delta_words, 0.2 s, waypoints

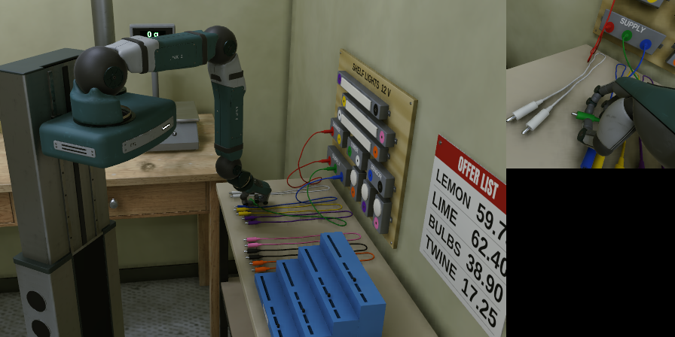R 24 858 1633, -12 93 34, 95 0 31, 1, tips 18 33 107, 23 54 108, 7 44 67. Base. Camera 854, 1 41 91, 100 -2 0

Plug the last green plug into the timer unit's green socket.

R right 0 tipaway 0 close 1t499505496i498492495m500500498 B500500500
